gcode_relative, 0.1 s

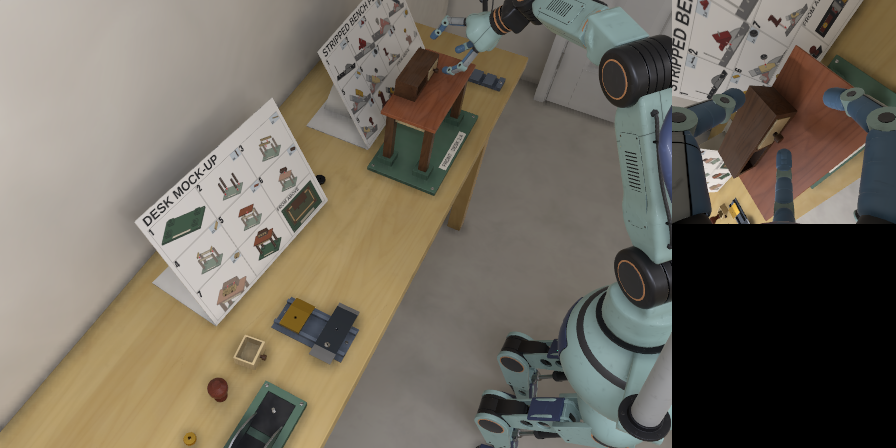R 546 -380 250, 67 1 -74, -74 -1 -67, 82, tips 0 -49 147, 43 25 147, -43 25 147. Base. Camera 227 811 1167, 27 -53 -80, -88 -47 1

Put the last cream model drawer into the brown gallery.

G91 G1 X0.0 Y7.9 Z4.5 A-2.4 B0.4 C2.1 S74.5
M100 (thumb) 0.0 2.8 -1.0
M100 (index) -2.9 -2.2 -1.0
M100 (middle) 3.5 -1.5 -1.0
